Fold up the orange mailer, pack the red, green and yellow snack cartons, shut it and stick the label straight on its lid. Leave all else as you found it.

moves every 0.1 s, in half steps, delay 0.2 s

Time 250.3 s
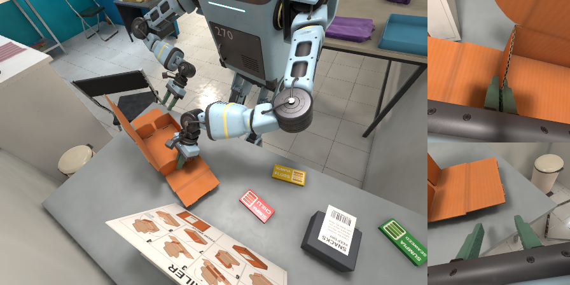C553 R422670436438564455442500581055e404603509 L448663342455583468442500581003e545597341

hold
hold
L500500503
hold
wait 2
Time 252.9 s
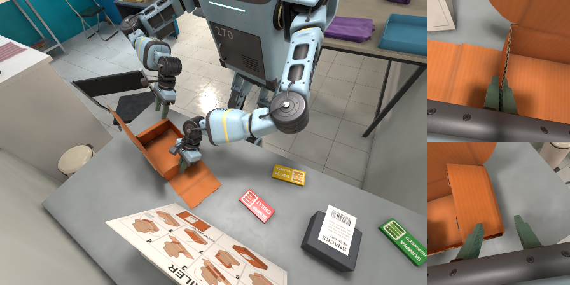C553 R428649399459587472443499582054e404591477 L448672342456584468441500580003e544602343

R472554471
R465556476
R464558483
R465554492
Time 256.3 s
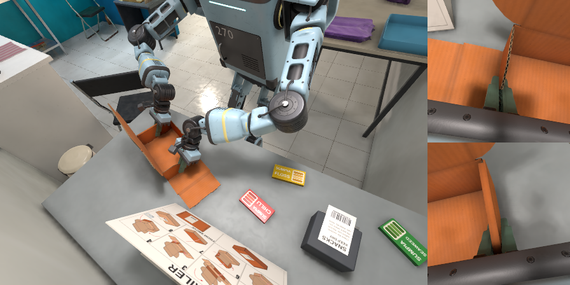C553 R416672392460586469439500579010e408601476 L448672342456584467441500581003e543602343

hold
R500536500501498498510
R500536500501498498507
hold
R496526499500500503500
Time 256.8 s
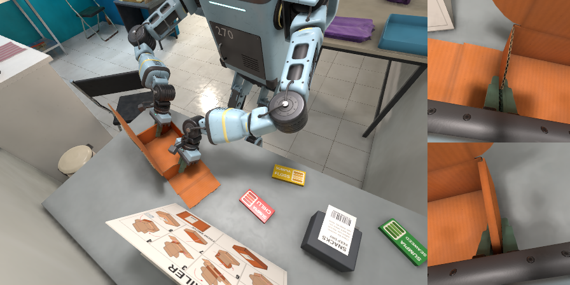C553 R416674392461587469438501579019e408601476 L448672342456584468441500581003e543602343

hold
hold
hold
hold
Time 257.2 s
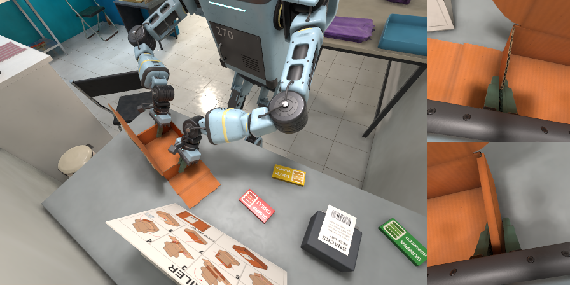C553 R416674392463588470438501578016e408601476 L448672342456584468441500581003e543602343

R494516498498500506484e503502497 L504512495500504500540
R496510499 L507508498500504500540
L518486507500502500540
R497510497 L527458517499500502529e528476482
L534428525e535464477
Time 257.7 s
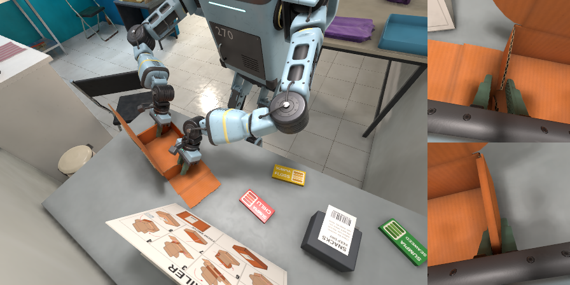C553 R416674392463588470438500578009e408600476 L449672342456584468442500581032e544602343

L540420530e538462477
L544420531e538462479
L544420531e534462481
L538426526
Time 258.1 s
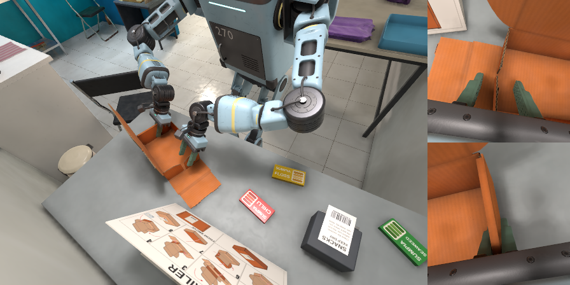C553 R416674392462588470438500578009e408600476 L457657348455583467442500581054e551596339

L531442523
L517468514
L505490504
hold
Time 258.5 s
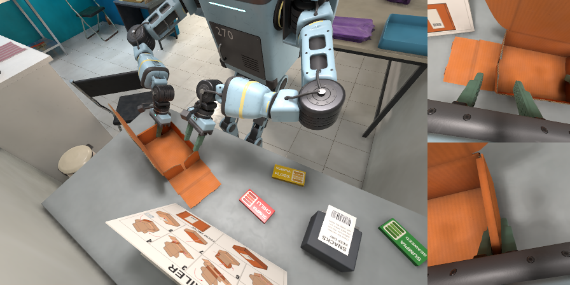C553 R416674392462588470438500578009e408600476 L465642354455583467442500581054e557589335

hold
hold
hold
L498504499
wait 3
R496494499 L528510492496496505500
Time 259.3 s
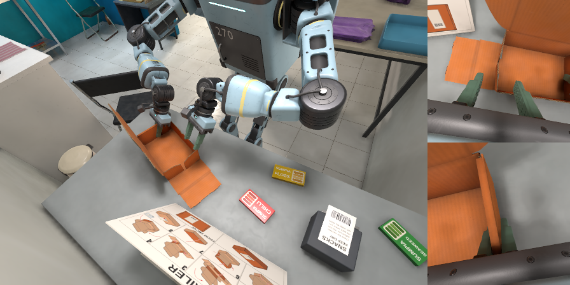C553 R416674392463588470438500578009e408600476 L465642354455583467442500581054e557588335

R496478499 L560518484492492509500
R497460497499496502500 L586524480490490512500
R498452496500492500500 L597526479487488515500e600512505
R494468498500488500500 L600530479486488517500e604510513
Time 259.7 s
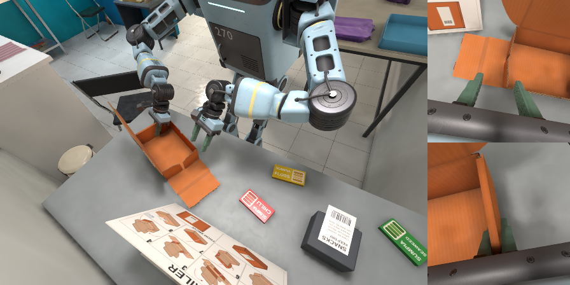C553 R415671392461587469438500578009e407600476 L473644352453580463439501579054e563590335

R490488500500484500500 L596536478486488517500e601510519
R493500499498488499500 L575556479489490514500
L551576482491492511500
L523582488494496508500
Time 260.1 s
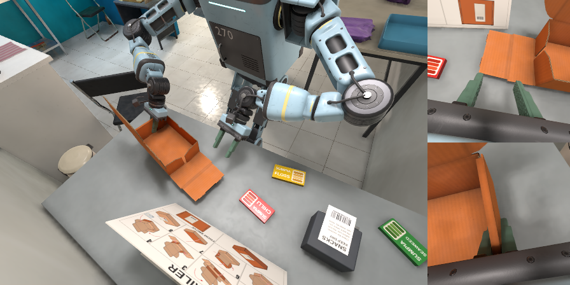C553 R414665391464587465430499572009e405595479 L494652347448570451432500573054e585592337

L504574493493498505500
L497546497
L498516499500500500500
hold
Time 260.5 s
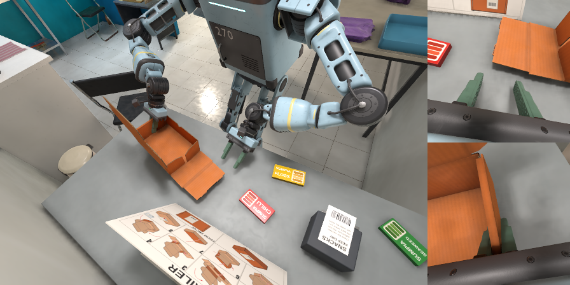C553 R414665391464587465430500571009e405595479 L498668344446564446429500571054e590600341

R500500500
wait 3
L502498501
Le495494496
hold
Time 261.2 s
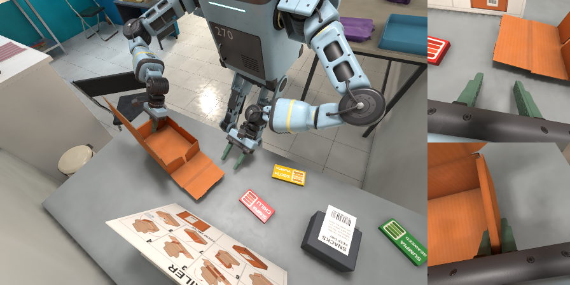C553 R414665391464587465430500571009e405595479 L498668344446564446430500571054e590601341

hold
hold
L488514490
L475524477500502500500
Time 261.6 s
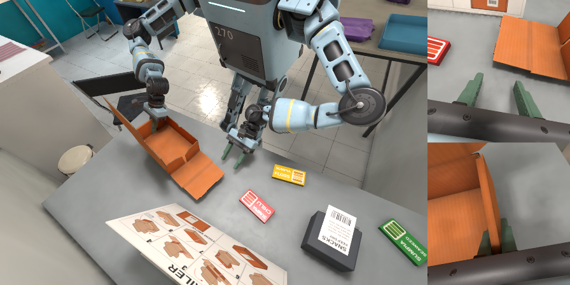C553 R414665391464587465430500571009e405595479 L498668344446564446430500571054e590600341

L466520469
R500504500 L464508465499500502500
R500514500 L464480468496500505500
R500528500 L468452476492500506500e489484491
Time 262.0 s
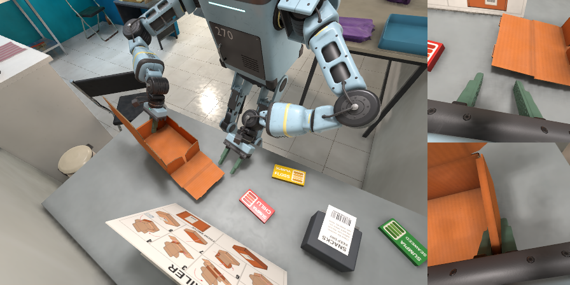C553 R414665391464587465430500571009e405595479 L495671341445564446430500572054e586601341

R504538501 L469430490494500508500e489476488
R506544502 L466420506497500503500e485474487
R503536503 L462422523505500494500e469472484
R500524503 L458428535514500486500e449470484
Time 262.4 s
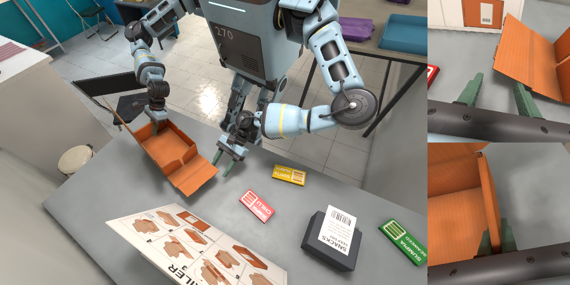C553 R413670391464587465432502573010e406598479 L487663335443560444430500572054e583599339

R502516501 L453442544521498481500e433472484
L449456546523498478500e421476489
R500514503 L450472547523500475500e417480494
L453486547522500477500e418486499
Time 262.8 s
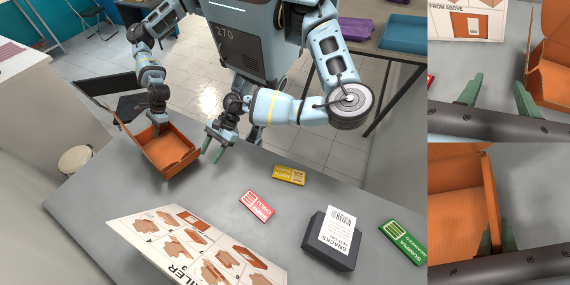C553 R414674391466588465431502573010e407600479 L478648342449570450430500572054e574593336

L454500543518500481500e425496506
L453508539514500486500e433502512
L448522538e439512517
L444534534
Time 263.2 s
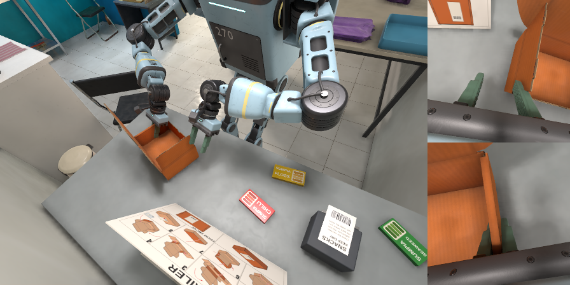C553 R414674391466588466431502572010e407600478 L470645350460583460430501571052e557590335

L445546519510500500500
L455550491
L467556478
L472558471
